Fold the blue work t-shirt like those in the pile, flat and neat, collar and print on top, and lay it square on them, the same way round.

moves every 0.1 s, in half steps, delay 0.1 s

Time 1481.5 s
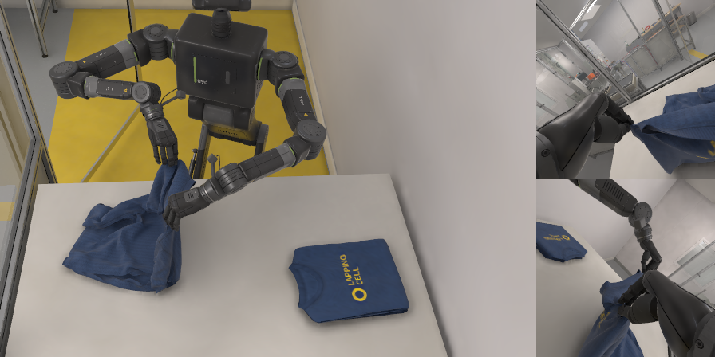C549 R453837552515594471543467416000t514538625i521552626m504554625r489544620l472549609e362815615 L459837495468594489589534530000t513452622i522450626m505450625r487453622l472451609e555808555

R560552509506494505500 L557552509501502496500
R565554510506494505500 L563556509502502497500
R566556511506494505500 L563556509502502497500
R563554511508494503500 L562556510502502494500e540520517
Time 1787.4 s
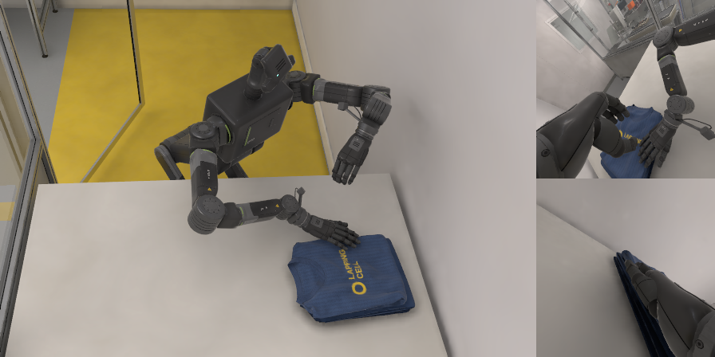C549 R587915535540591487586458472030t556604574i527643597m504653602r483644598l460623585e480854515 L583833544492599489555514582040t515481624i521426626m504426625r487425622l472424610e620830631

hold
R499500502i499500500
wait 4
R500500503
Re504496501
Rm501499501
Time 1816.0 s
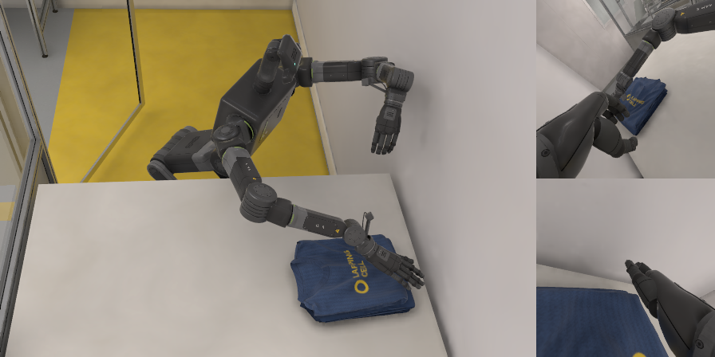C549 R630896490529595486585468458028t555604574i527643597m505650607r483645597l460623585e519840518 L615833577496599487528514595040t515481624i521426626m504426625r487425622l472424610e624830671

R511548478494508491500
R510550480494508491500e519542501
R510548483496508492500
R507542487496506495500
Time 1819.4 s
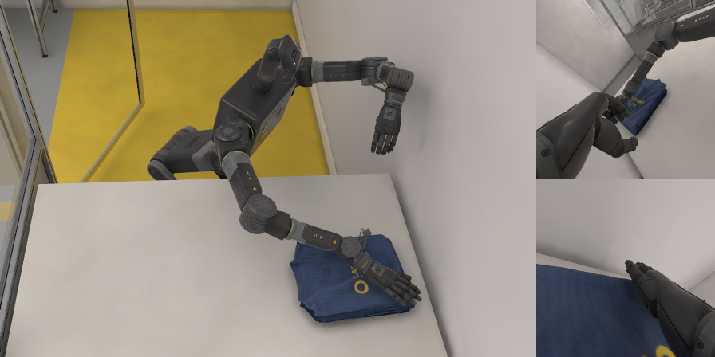C549 R631907484537590478577457453030t555604574i527643597m504654601r483645597l460623585e519852516 L615833578496599487528514595040t515481624i521426626m504426625r487425622l472424610e624830672

R459492509
R442494512500498500500
R424498516
R413498518500496500500
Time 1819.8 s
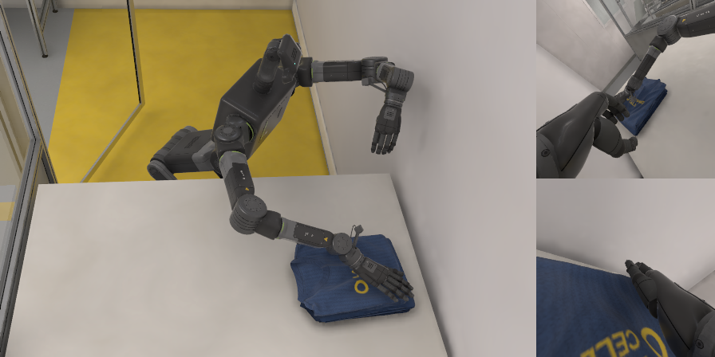C549 R623905485537590478578457454029t555604574i527643597m504653602r483645597l460623585e510851514 L615833577496599487528514595040t515481624i521426626m504426625r487425622l472424610e624830672

R407498519
R404498520e405500498
R410498519
R424498516502498501500
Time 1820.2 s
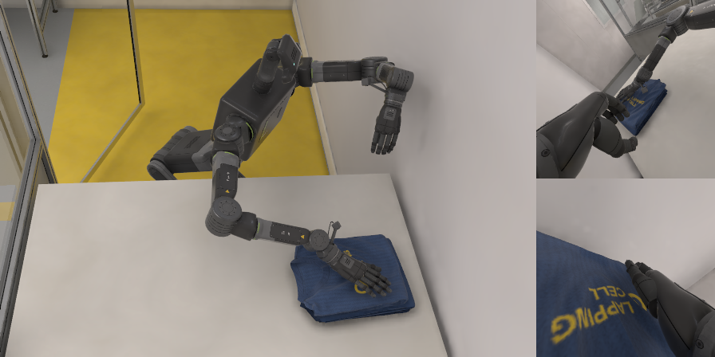C549 R605905488538590479578457455029t555604574i527643597m504653602r483645597l460623585e491852512 L615833577496599487528514595040t515481624i521426626m504426625r487425622l472424610e624830672

R442498512502496501500
R459504509
R471510509499498502500
R480520508499498502500
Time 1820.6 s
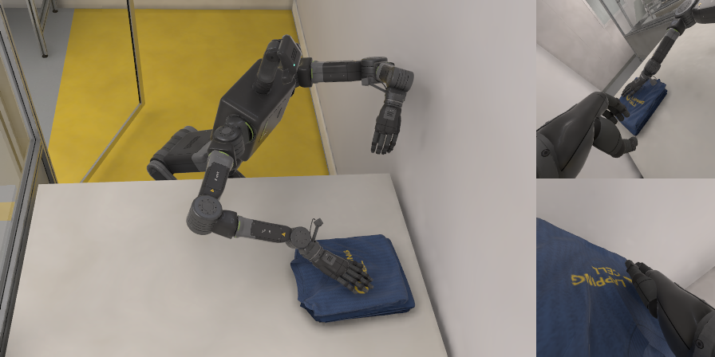C549 R592905491538590480579457456029t555604574i527643597m504653602r483645597l460623585e478853514 L615833578496599487528514595040t515481624i521426626m504426625r487425622l472424610e624830671

R484526505
R486530502500498500500
R488530503
R492526504
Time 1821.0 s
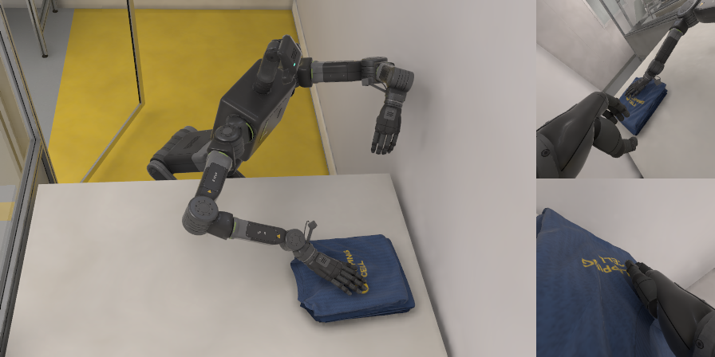C549 R589911492537591480580458458029t555604574i527643597m504653602r483645597l460623585e475855514 L615833577496599487528514595040t515481624i521426626m504426625r487425622l472424610e624830671

R498520503
R500514503
R500510503
hold
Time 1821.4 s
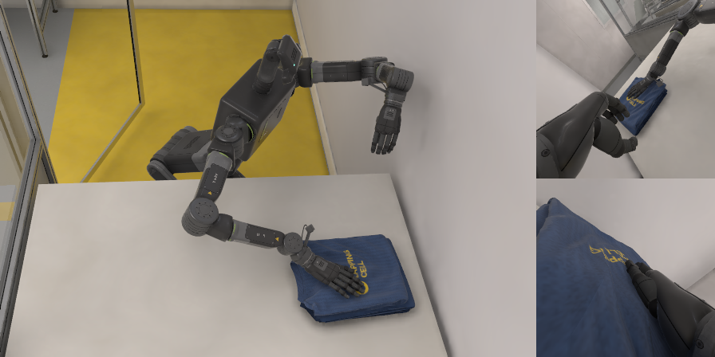C549 R588915492538591480580457458029t555604574i527643597m504653602r483645597l460623585e476857514 L615833577496599487528514595040t515481624i521426626m504426625r487425622l472424610e624830671

R499500502
R499494502r500499501l500500501
R499484502
R499470502
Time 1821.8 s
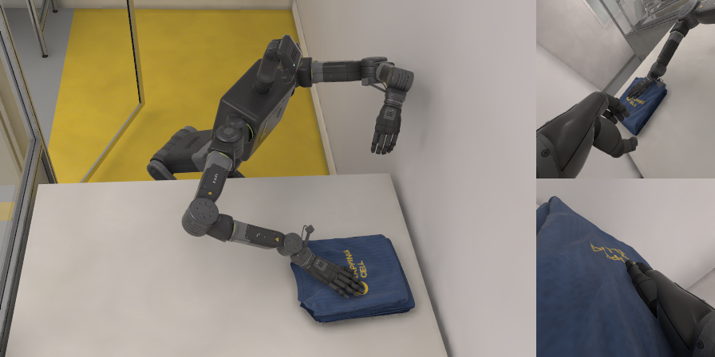C549 R588916492538590480580457458030t555604574i527643597m504654602r482645597l460623584e476857514 L615833578496599487528514595040t515481624i521426626m504426625r487425622l472424610e624830671

R500458503
R499448504e492478501
R499444504e493480503
R499448502
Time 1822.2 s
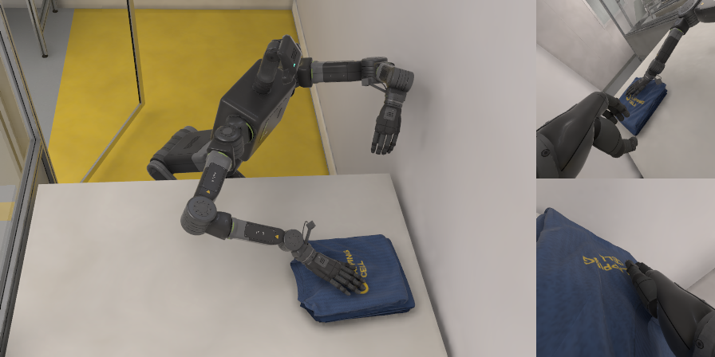C549 R588909492537591480580458458029t555604574i527643597m504654602r483645598l460623585e474855514 L615833577496599487528514595040t515481624i521426626m504426625r487425622l472424610e624830671

R499458502
R499476502
R500488503
hold
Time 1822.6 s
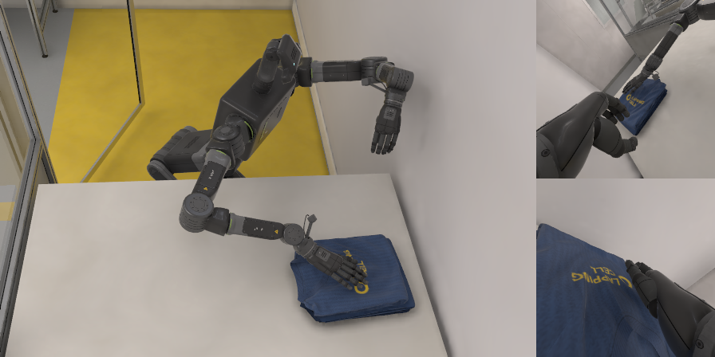C549 R588901492537591480580458458029t555604574i527643597m504654602r483645598l460623585e473853515 L615833578496599487528514595040t515481624i521426626m504426625r487425622l472424610e624830672

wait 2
B500500499
B499498491
B498495475
B496492458
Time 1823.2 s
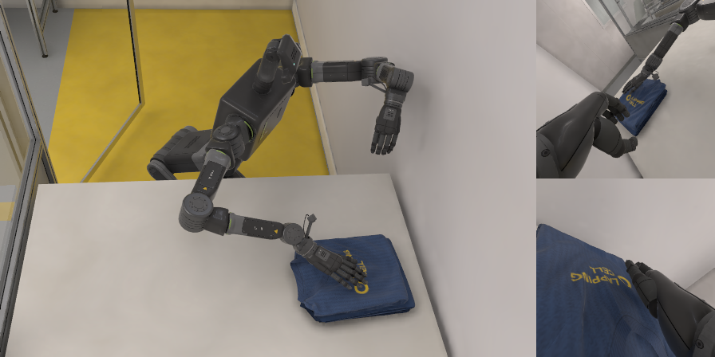C549 R586901491537591480580458457029t555604574i527643597m504654602r483645598l460623585e471853515 L614833577496599487529514595040t515481624i521426626m504426625r487425622l472424610e624830670

B495490445
B494488437
B494488437
B494488440
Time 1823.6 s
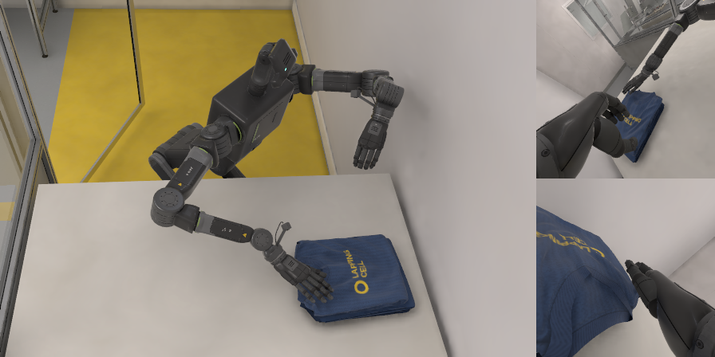C549 R556901478534591474572458445029t555604574i527643597m504654602r483645598l460623585e446853520 L597833558494599488544514589040t515481624i521426626m504426625r487425622l472424610e621830649

R502496504 B495490449
B496493464
B498497482
hold
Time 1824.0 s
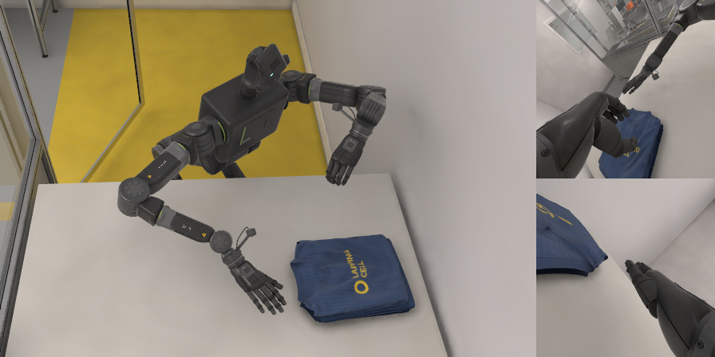C549 R525901470530590469563457435029t555604574i527643597m504654602r483645598l460623585e423853528 L577833542493599489557513581040t515481624i521426626m504426625r487425622l472424610e616830629

hold
hold
hold
hold
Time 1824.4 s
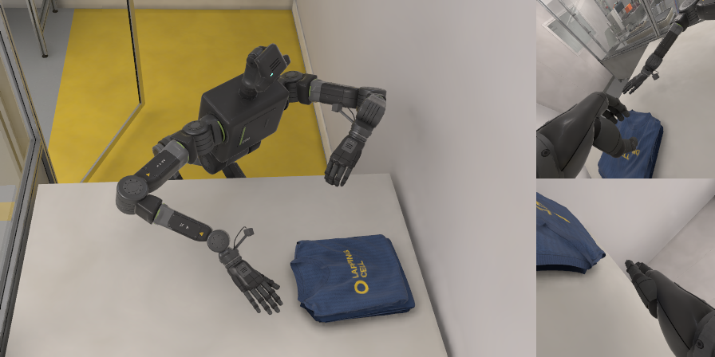C549 R524901470529591469562458434029t555604574i527643597m504654602r483645598l460623585e422852529 L577833542492599489557514581040t515481624i521426626m504426625r487425622l472424610e616830628

hold
hold
hold
R503498502
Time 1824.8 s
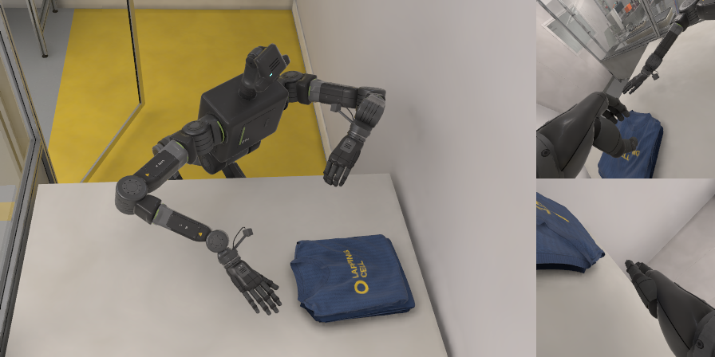C549 R523901470529591469562458434029t555604574i527643597m504654602r483645598l460623585e422853529 L577833542492599489557514581040t515481624i521426626m504426625r487425622l472424610e615830628

R505498504500498500500
R511498505500496500500
R515498506500496500500
R520498507500496500500
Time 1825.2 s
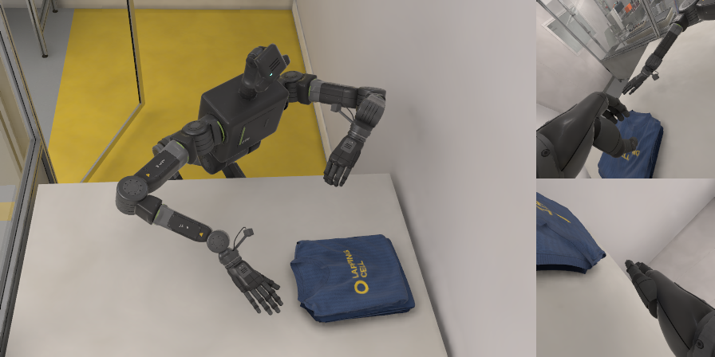C549 R525901470529591469563458435029t555604574i527643597m504654602r483645598l460623585e423852528 L577833542492599489557514581040t515481624i521426626m504426625r487425622l472424610e616830628

R523498506
R530500507500496500500
R539500508
R556500511500496500500
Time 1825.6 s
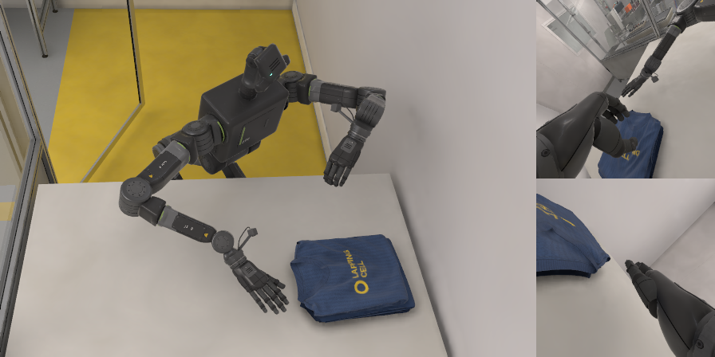C549 R529901471530591470565458436029t555604574i527643597m504654602r483645598l460623585e426852526 L577833542492599489557514581040t515481624i521426626m504426625r487425622l472424610e615830628

R571500514
R584502517498496499500
R590502518e578494470
R590504518500496500500
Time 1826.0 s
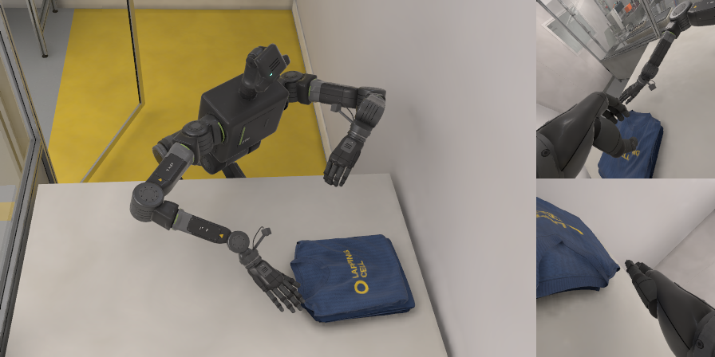C549 R542902473531591471566458438029t555604574i527643597m504654602r483645598l460623585e437851521 L577833542492599489557514581040t515481624i521426626m504426625r487425622l472424610e615830628

R586504518
R570506516500498500500
R555506513498496499500
R539510508
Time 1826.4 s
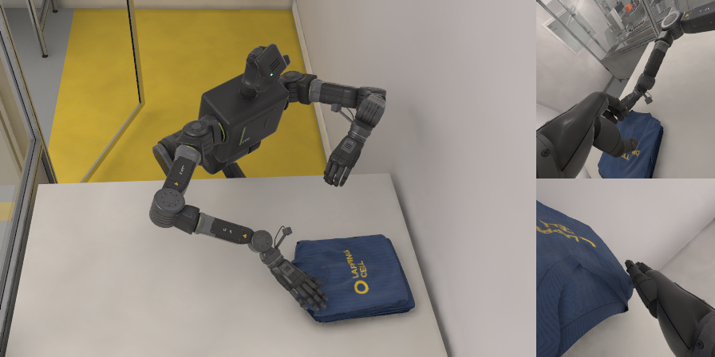C549 R559904476531591472567458439029t555604574i527643597m504654602r483645598l460623585e452851517 L577833542492599489557514581040t515481624i521426626m504426625r487425622l472424610e615830628

R527516507498496499500
R520524507
R515530506500496500500
R514532505
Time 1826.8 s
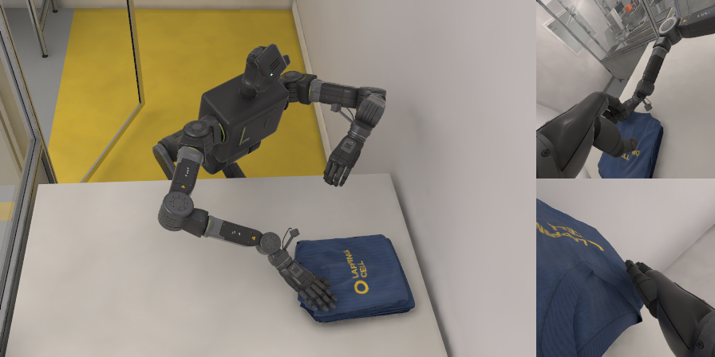C549 R566907477532591472569458441029t555604574i527643597m504654602r483645598l460623585e457853516 L577833542492599489557514581040t515481624i521426626m504426625r487425622l472424610e615830628

R510530503e518514498
R505526504
R502518504
R500514503
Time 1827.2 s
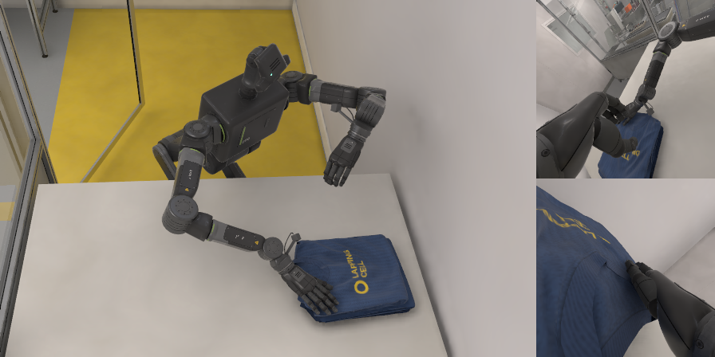C549 R568914477532591473570458442029t555604574i527643597m504654602r483645598l460623585e460856515 L577833542492599489557514581040t515481624i521426626m504426625r487425622l472424610e615830628

R500510503
hold
hold
hold
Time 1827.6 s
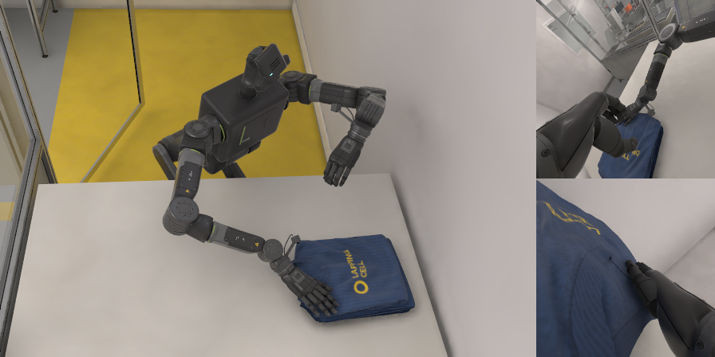C549 R568916477533591473569458442029t555604574i527643597m504654602r483645597l460623585e461858515 L577833542492599489557514581040t515481624i521426626m504426625r487425622l472424610e615830628

hold
R499476504499498502500t501500500
R501454506499494502500
R502442511500494500500
R503448517500494500500
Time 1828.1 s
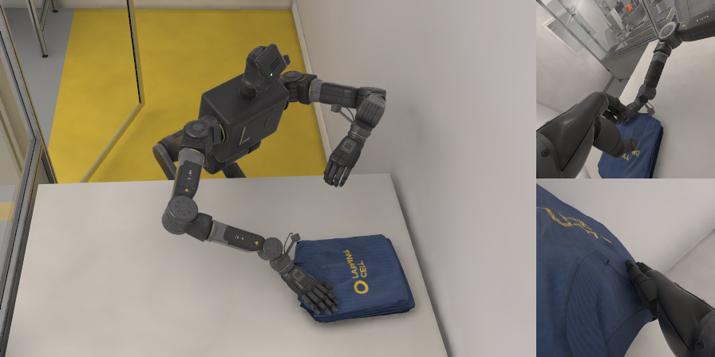C549 R568913478533591473570458443030t556604574i527643597m504654602r483645598l460623585e460856515 L577833542492599489557514581040t515481624i521426626m504426625r487425622l472424610e615830628

R503464520500494500500
R504476522500494500500
R505488534500494500500e500490500
R508494547500494500500e503492500
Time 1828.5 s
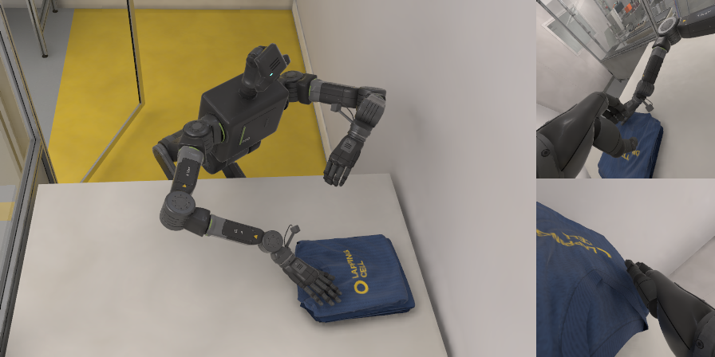C549 R569905481534591475573458446030t556604574i527643597m504654602r483645598l460623585e458852516 L577833542492599489557514581040t515481624i521426626m504426625r487425622l472424610e615830628

R511498563500494500500
R512496573500494500500
R512496575499494502500
R511498570499494502500
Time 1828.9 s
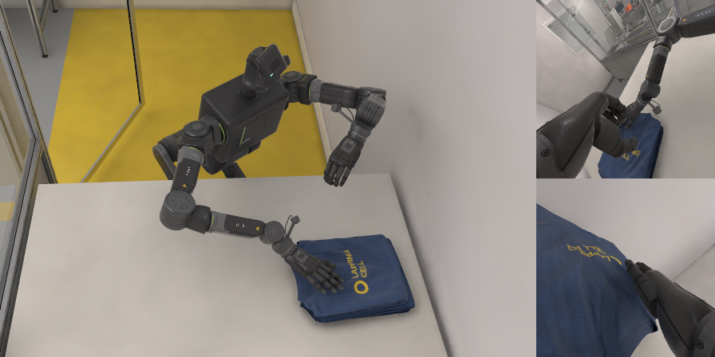C549 R571905492535591476575457449030t556604574i527643597m504654602r483645598l460623585e458851515 L577833542492599489557514581040t515481624i521426626m504426625r487425622l472424610e615830628

R511498557500494500500
R507502542500494500500
R503510530500494500500
R502522521500494500500
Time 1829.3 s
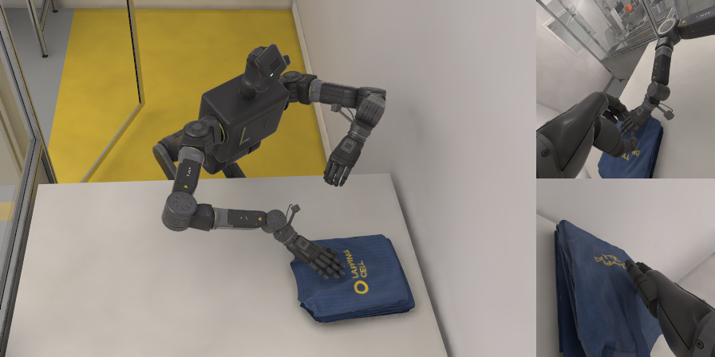C549 R572905503536591477577458452030t556604574i527643597m504654602r483645598l460623585e460853515 L577833542492599489557514581040t515481624i521426626m504426625r487425622l472424610e615830628

R503534517e508516499
R503540512500496500500
R501538508
R499532504
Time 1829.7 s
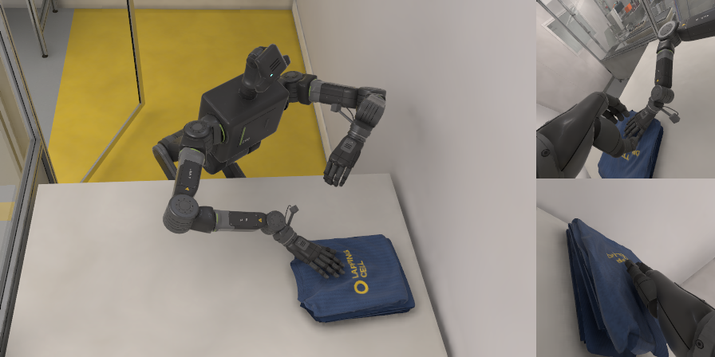C549 R573911507536591478578458455030t556604574i527643597m504654602r483645598l460623585e461856515 L577833542492599489557514581040t515481624i521426626m504426625r487425622l472424610e615830628

R498520503
R499514502
R499508502
hold
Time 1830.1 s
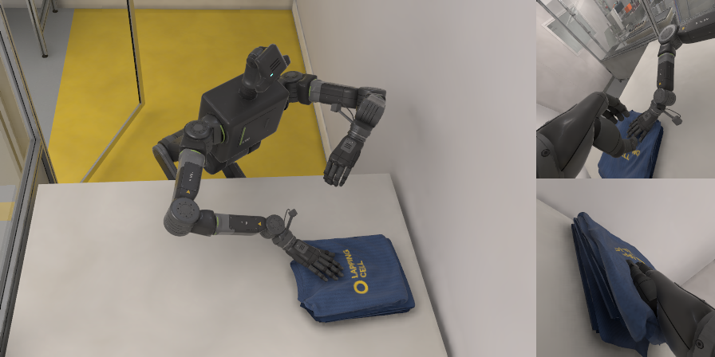C549 R573916507537590478579457455030t556604574i527644596m504654601r482645597l460623585e461859515 L577833542492599489557514581040t515481624i521426626m504426625r487425622l472424610e615830628

hold
Rm501498502
Ri500499502
R499492502502498501500
R499470504502494501500t500499501m501498502
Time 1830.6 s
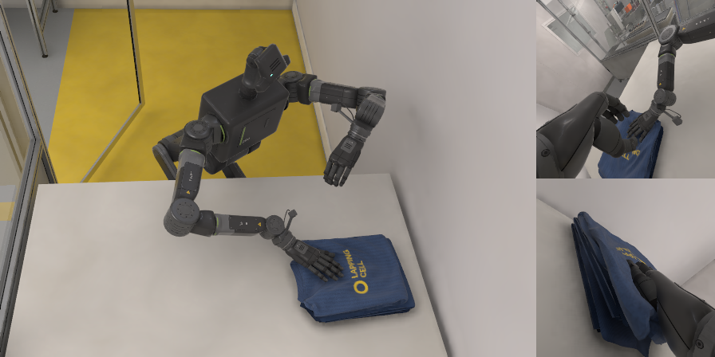C549 R573916507537590478578457455030t556604574i527644596m504654601r483645597l460623585e461860515 L577833542492599489557514581040t515481624i521426626m504426625r487425622l472424610e615830628

R495450506500492503500
R492442511500492503500t499500500i500500499e489454502
R488450516502492501500m500501500
R486468519500490500500i500500499m499501499
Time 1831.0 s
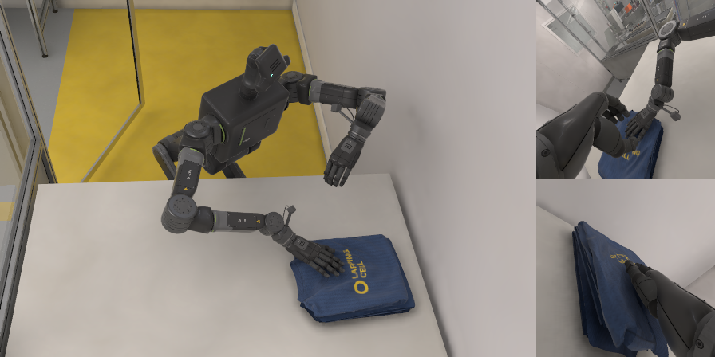C549 R572909508537591480581458458029t556603575i527643598m505652603r482645598l460623585e459854515 L577833542492599489557514581040t515481624i521426626m504426625r487425622l472424610e615830628

R480484525500490500500
R470494535500492500500
R460496545500492500500
R454498553500490500500
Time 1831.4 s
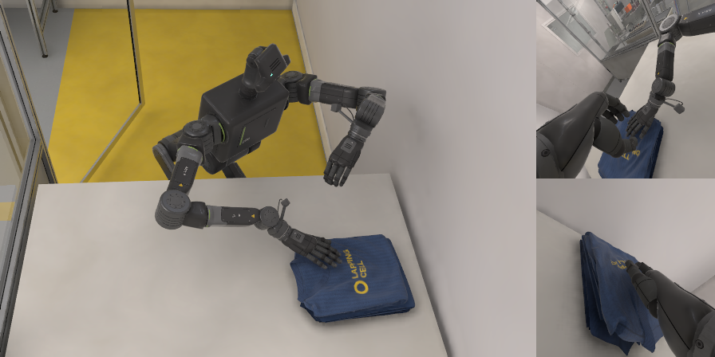C549 R568905512538591483583458463029t555604574i527643597m504653602r482645598l460623585e454852516 L577833542492599489557514581040t515481624i521426626m504426625r487425622l472424610e615830628

R453498555502490501500e460500511
R459498549502492501500e464494509
R466500540500492500500
R477508528500492500500
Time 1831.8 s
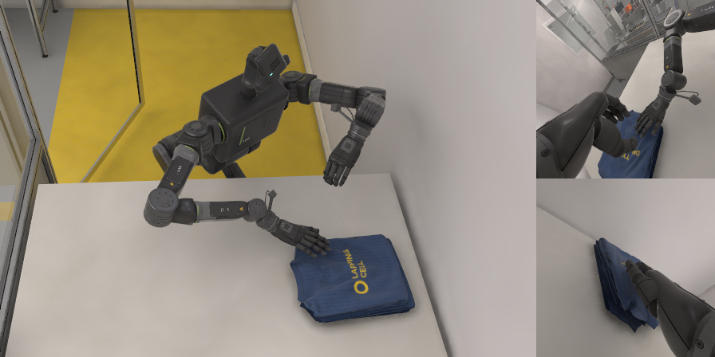C549 R559905523539591486585458468029t555604574i527643597m504653602r482645598l460623585e445852518 L577833542492599489557514581040t515481624i521426626m504426625r487425622l472424610e615830628

R484518518502490501500
R491530513502490501500
R493538510500492500500
R494540508
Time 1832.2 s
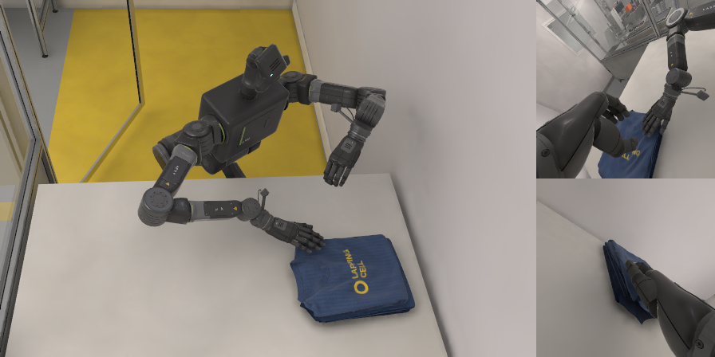C549 R556909527540591488587458474029t555604574i527643597m504653602r482645598l460623585e441854519 L577833542492599489557514581040t515481624i521426626m504426625r487425622l472424610e615830628

R496532505
R499522504
R501514506
R500506507
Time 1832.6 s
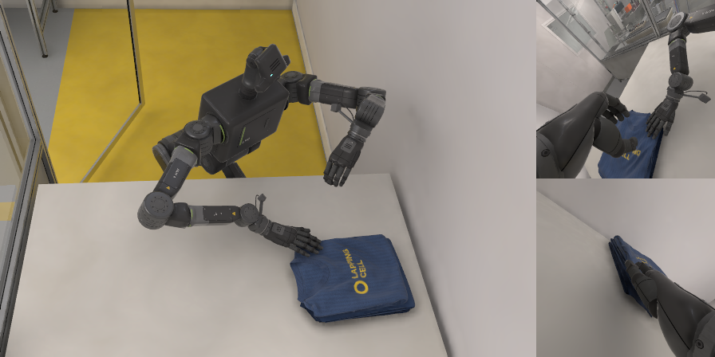C549 R555916528540591489587458475030t555604574i527643597m504654601r482645598l460623585e441858519 L577833542492599489557514581040t515481624i521426626m504426625r487425622l472424610e615830628

R499502512
R497500518
R499498519m501499502
hold
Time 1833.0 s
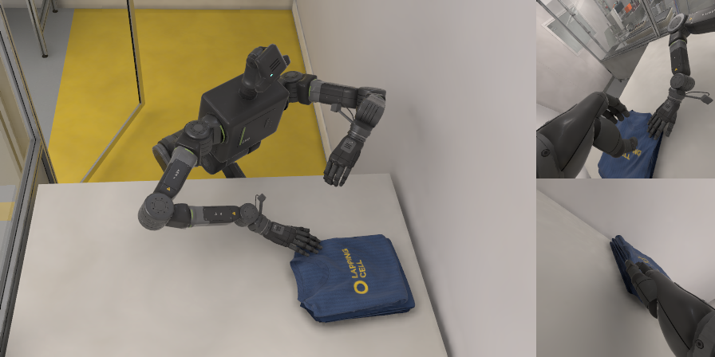C549 R555917529541591489587458475030t555604574i527643597m504654601r482645597l460623585e441860519 L577833542492599489557514581040t515481624i521426626m504426625r487425622l472424610e615830628

hold
hold
hold
R503474502l500500499
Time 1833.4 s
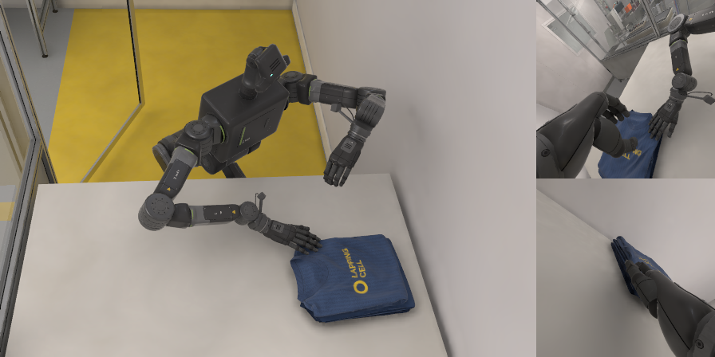C549 R555916530541591489587458475030t555604574i527643597m504654602r482645597l460623585e442860519 L577833542492599489557514581040t515481624i521426626m504426625r487425622l472424610e615830628

R506450502e504464498
R512438501
R516446502m500500499l500500501
R520466502l500500501
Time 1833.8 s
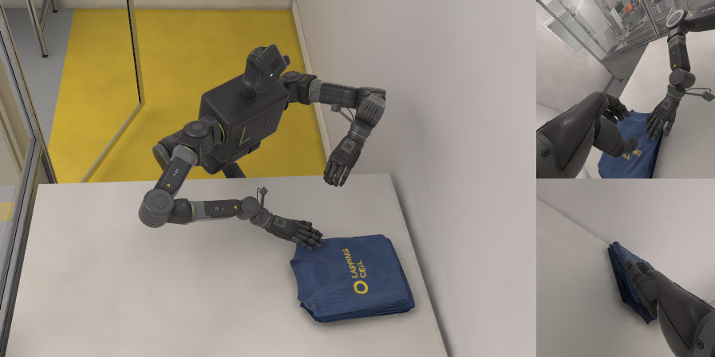C549 R556908530540591489587458475029t555604574i527643597m505653603r482645598l460623584e442855519 L577833542492599489557514581040t515481624i521426626m504426625r487425622l472424610e615830628

R527482500
R540492499
R553496499
R566498498
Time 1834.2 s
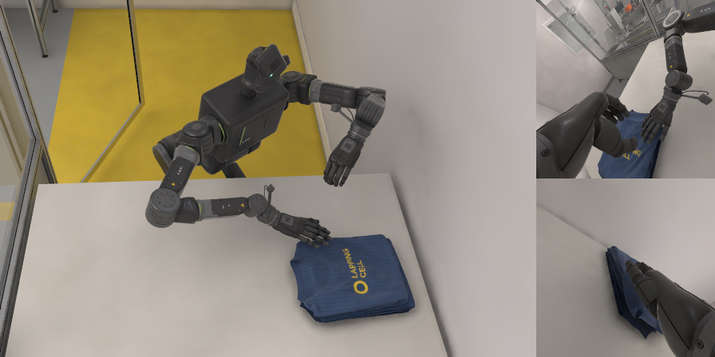C549 R563905530540591489587458475029t555604574i527643597m505653602r482645598l460623586e447852517 L577833542492599489557514581040t515481624i521426626m504426625r487425622l472424610e615830628

R571496497
R563496499
R553498499e557494497
R537504500
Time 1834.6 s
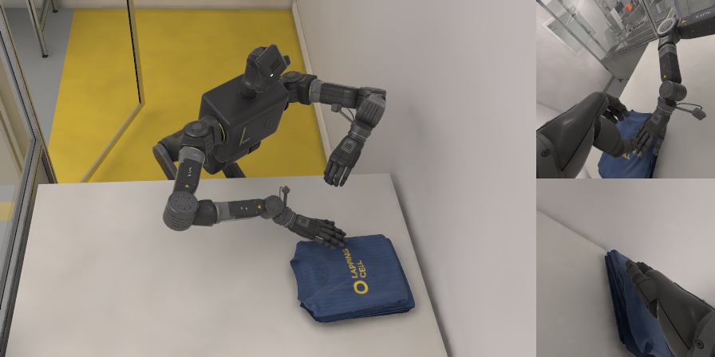C549 R576905529540591489588459475029t555604574i527643597m505653602r482645598l460623586e461852515 L577833542492599489557514581040t515481624i521426626m504426625r487425622l472424610e615830628

R524512500
R515528503
R512540501
R507540500
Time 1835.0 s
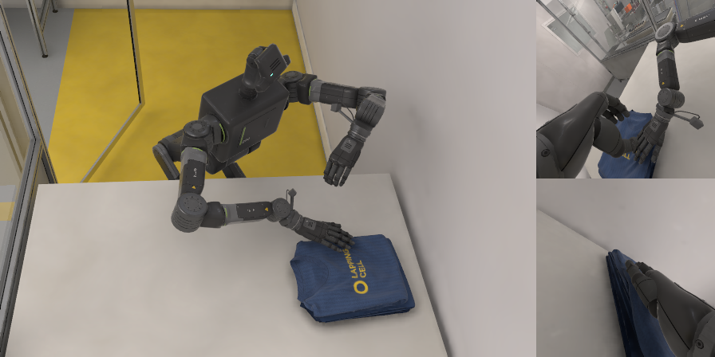C549 R580909529540591489588458475029t555604574i527643597m505653602r482645598l460623586e467853515 L577833542492599489557514581040t515481624i521426626m504426625r487425622l472424610e615830628

R504534501
R500524503
R499518504
R498508506
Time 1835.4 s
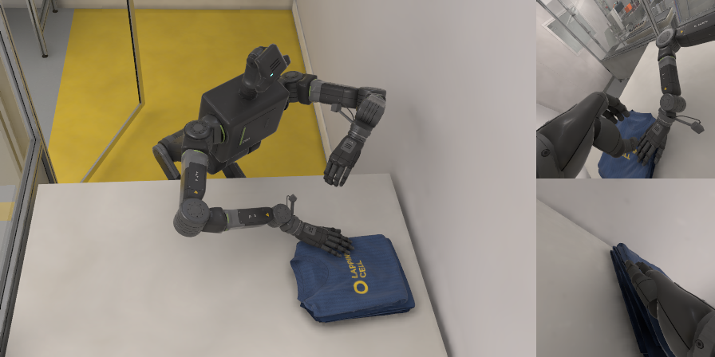C549 R581916529540591489587458475029t555604574i527643597m505653602r482645598l460623586e469859515 L577833542492599489557514581040t515481624i521426626m504426625r487425622l472424610e615830628

R499502509
R498500516499500502500i500500501
R497500518m500500501
R498500513
